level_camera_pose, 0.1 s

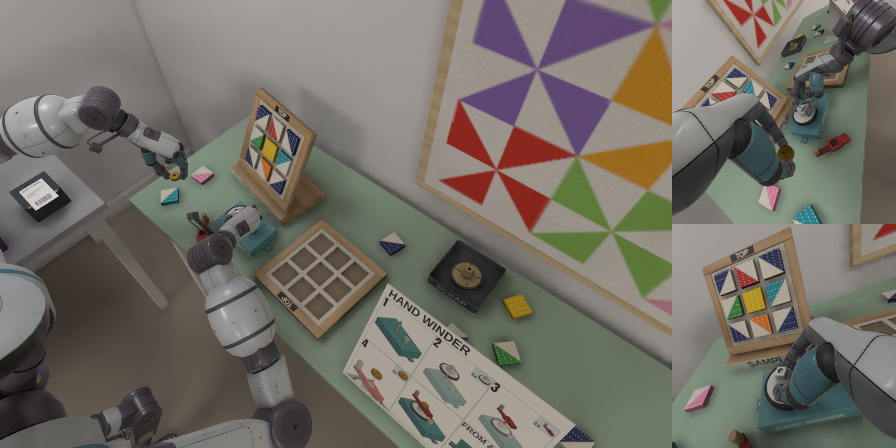R -314 1021 766, -37 64 67, 88 0 48, 14, tips 21 35 153, 23 83 154, 9 56 79. L -482 913 832, 0 100 1, -100 0 0, 12, tips 22 -35 153, 24 -79 154, 9 -56 78. Base. Camera 1099, -2 81 58, 100 2 0
R421755441463564567588500548014t500500500i500500500m500500500 L380728458500600501400500500012t500500500i500500500m500500500 B500500500

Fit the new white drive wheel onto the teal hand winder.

R421757441463564567588500548000t502514496i502485496 L380728458500600501400500500000t501487497i502513496
